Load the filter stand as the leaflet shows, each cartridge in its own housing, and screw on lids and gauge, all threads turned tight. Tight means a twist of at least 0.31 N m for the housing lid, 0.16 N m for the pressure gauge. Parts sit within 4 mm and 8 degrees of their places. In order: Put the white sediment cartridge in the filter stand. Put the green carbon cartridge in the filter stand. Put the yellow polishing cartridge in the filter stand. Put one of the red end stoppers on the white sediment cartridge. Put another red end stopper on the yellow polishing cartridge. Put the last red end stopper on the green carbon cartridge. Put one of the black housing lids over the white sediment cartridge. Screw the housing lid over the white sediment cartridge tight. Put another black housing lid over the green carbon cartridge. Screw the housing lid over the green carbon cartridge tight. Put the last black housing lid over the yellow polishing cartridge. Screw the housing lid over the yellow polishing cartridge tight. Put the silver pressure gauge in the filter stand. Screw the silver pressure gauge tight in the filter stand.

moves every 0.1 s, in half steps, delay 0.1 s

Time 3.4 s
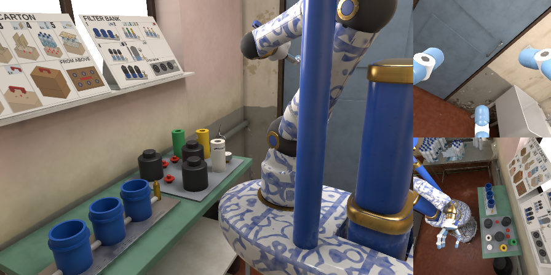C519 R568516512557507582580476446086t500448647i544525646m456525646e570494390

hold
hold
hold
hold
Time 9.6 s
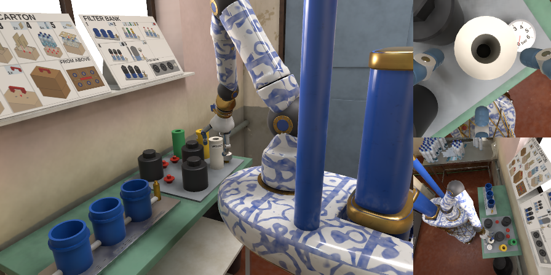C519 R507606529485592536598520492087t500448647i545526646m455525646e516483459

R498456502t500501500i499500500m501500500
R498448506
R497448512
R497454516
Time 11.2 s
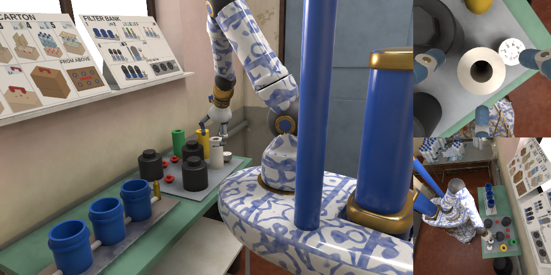C519 R506600536485592536598520491085t500449647i544525646m457525646e513483457

R500526504
R500518502
R500508502
hold
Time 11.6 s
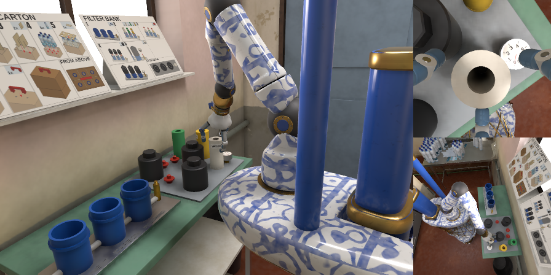C519 R505606537485592536598520491085t500449647i544525646m457525646e512486462

R500500500
hold
Rt500503500i498498500m502498500
Rt500505500i496497500m504497500
Ri496497500
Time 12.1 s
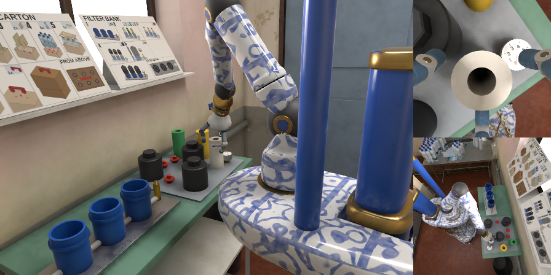C519 R505606537485592536598520491082t500451647i543525646m457524646e512486462

Rt500505500i496498500m504498500
Rt500505500i496498500m504498500
Rt500505500i496498500m504498500
Rt500505500i496498500m504498500
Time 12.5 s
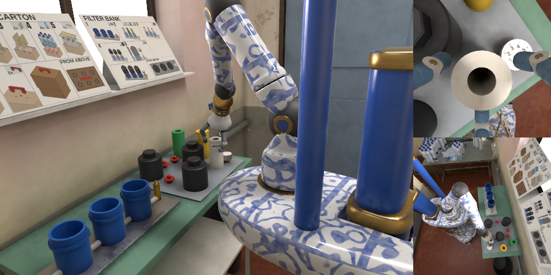C519 R505606537485592536598520491071t500457647i538522647m462522647e512486462

Rt500506500i496498500m504498500
Rt500506500i496498500m504498500
Rt500506500i496498500m504498500
Rt500506500i496498500m504498500
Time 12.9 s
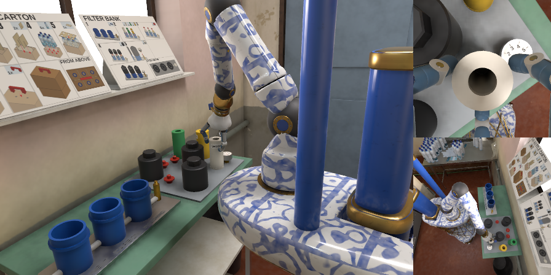C519 R505606537485592536598520491059t500464647i534519647m466519647e512486462

Rt500501500i496497500m504497500
Rt500505499i495496499m505497499
Rt500514495i484490495m516491495
Rt500523491i475486489m525486489
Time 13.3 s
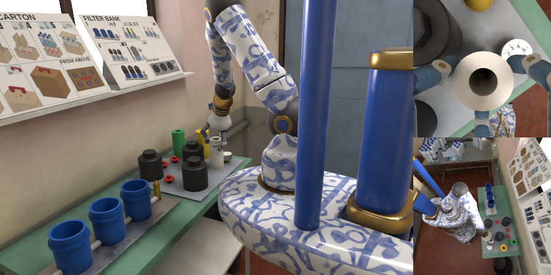C519 R505606537485592536598520491055t500466647i532518647m468518647e512486462

Rt500524490i472484487m527484487
R500496500t500522491
R500484500i474483488
R500470500m527485488
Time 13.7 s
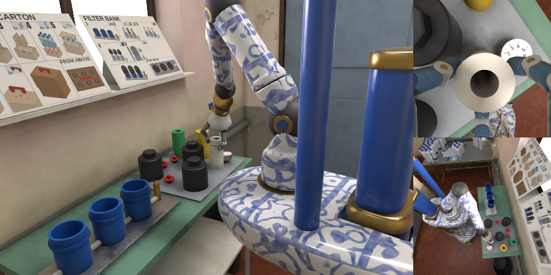C519 R505606537485592536598520491052t500468646i530519646m469517646e512486462

R498452498500496498500t500521492i474482488
R494436494500494498500
R485422481498490498500
R477416466498488498500
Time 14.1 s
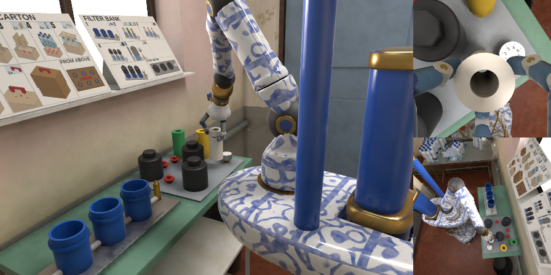C519 R504594536484592535598519494052t500468646i531519646m470518646e513483455

R464424449496484496500
R453436432496482496500
R446450421496480496500
R443464415496476496500e533484438
